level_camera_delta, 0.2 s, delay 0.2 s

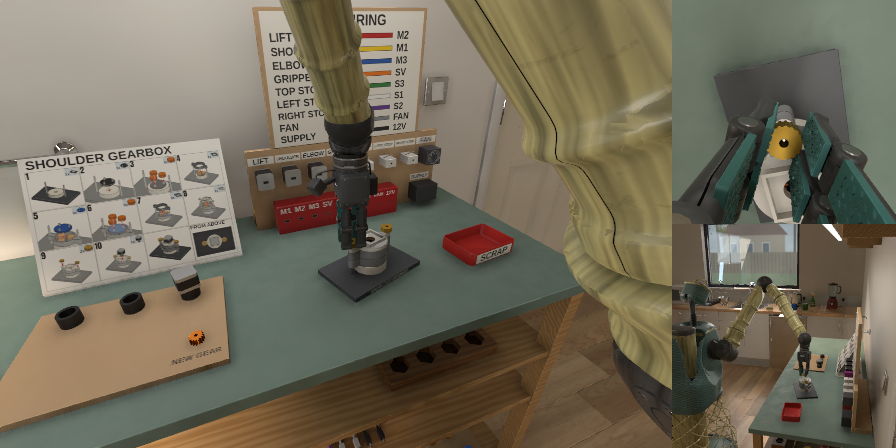R 21 333 572, 1 100 0, -17 0 99, 21. Camera 1263, -2 47 88, 100 3 0

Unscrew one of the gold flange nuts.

R499500499499521501510
